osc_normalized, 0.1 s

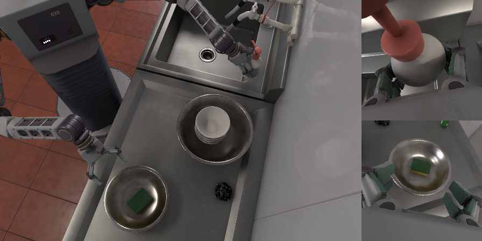R 756 -29 169, 67 21 -71, 30 -96 0, 112. L 583 762 109, 40 59 -70, 83 -56 0, 81. Camera 1101 89 1226, -35 19 -92, 48 88 0

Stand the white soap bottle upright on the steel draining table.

[-0.002, -0.001, 0.002, 0.000, 0.000, 0.000, -0.99, 0.000, -0.002, 0.002, 0.000, 0.000, 0.000, -0.30]
